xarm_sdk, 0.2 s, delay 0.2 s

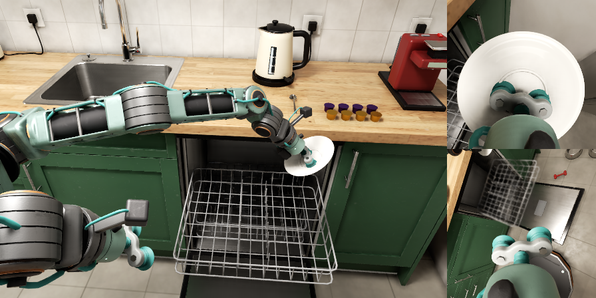R 473 -62 959, 32 56 -76, 55 -77 -33, 40. L 814 406 775, 71 10 -69, 14 -99 0, 0. Camera 620 -362 1359, -6 80 -59, 100 8 0
right.set_servo_cartesian([473.2, -62.5, 959.2, -156.8, -33.9, 22.4])
right.set_gripper_position(850)
left.set_servo_cartesian([813.9, 406.2, 775.0, -179.8, -46.1, 7.8])
left.set_gripper_position(0)

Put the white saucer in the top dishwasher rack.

right.set_servo_cartesian([473.2, -62.7, 950.0, -156.8, -33.9, 22.4])
left.set_servo_cartesian([813.8, 406.1, 767.2, -179.8, -46.5, 7.8])
